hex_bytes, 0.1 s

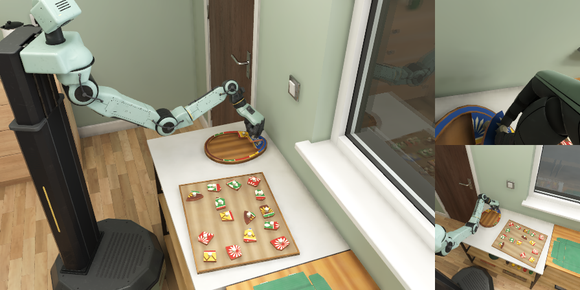R 155 1188 1656, 0 100 0, 85 0 -53, 3, tips 20 40 148, 21 70 150, 8 54 76, -13 52 67. Base. Camera 2025, -1 60 80, 100 2 0

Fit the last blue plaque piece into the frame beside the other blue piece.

8AE7C680A7FE812877FFF800800800800800800800800800800800800800800800
